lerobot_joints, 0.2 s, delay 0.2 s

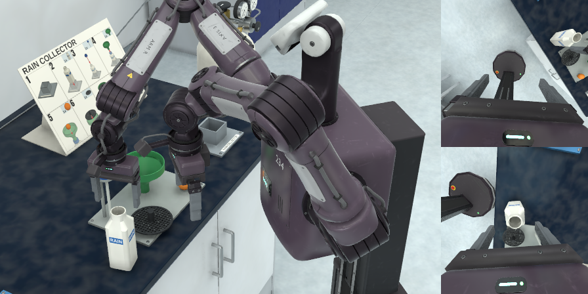R joints -31 134 17 120 -52 21 89, 418 -310 210, 0 0 -100, 85 -53 0, 88. L joints 153 5 -107 115 -48 52 -150, 302 -60 379, 0 0 -100, 0 -100 0, 110. Torso joints 803. Base. Camera 572 1089 1319, -23 -79 -57, -96 29 -1
{"right_j1.pos": -31.5, "right_j2.pos": 134.5, "right_j3.pos": 17.2, "right_j4.pos": 119.7, "right_j5.pos": -51.9, "right_j6.pos": 21.0, "right_j7.pos": 88.5, "right_grip.pos": 80, "left_j1.pos": 153.1, "left_j2.pos": 5.5, "left_j3.pos": -107.1, "left_j4.pos": 114.8, "left_j5.pos": -47.7, "left_j6.pos": 51.6, "left_j7.pos": -150.0, "left_grip.pos": 100, "t1.pos": 803.5, "forward.pos": 0.0, "left.pos": 0.0, "turn_left.pos": 0.0}

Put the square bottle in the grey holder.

{"right_j1.pos": -37.7, "right_j2.pos": 132.4, "right_j3.pos": 19.8, "right_j4.pos": 118.2, "right_j5.pos": -52.2, "right_j6.pos": 16.8, "right_j7.pos": 87.6, "right_grip.pos": 80, "left_j1.pos": 153.1, "left_j2.pos": 5.4, "left_j3.pos": -107.2, "left_j4.pos": 114.6, "left_j5.pos": -47.7, "left_j6.pos": 51.7, "left_j7.pos": -150.1, "left_grip.pos": 100, "t1.pos": 803.3, "forward.pos": 0.0, "left.pos": 0.1, "turn_left.pos": 0.0}
